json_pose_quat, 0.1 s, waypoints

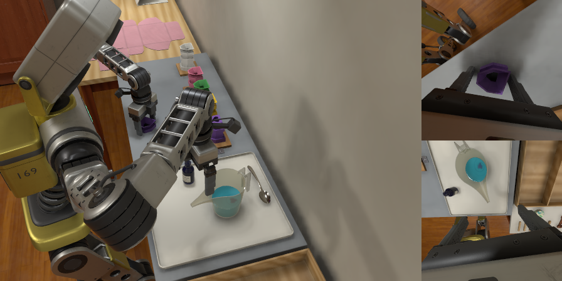R 295 -276 1122, 0 0 -100, 0 -100 0, 110. L 315 213 874, 0 0 -100, 82 57 0, 75. Base. Camera 45 -815 1806, 33 63 -70, 89 -46 1
{"right": {"position": [0.295, -0.276, 1.122], "rotation": [0.000, -1.000, 0.000, 0.000], "gripper": 0.110}, "left": {"position": [0.315, 0.213, 0.874], "rotation": [0.000, 0.463, 0.887, 0.002], "gripper": 0.075}, "base": [0.000, 0.000, 0.000]}

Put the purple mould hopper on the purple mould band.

{"left": {"position": [0.316, 0.213, 0.875], "rotation": [-0.004, 0.462, 0.887, 0.001], "gripper": 0.035}}
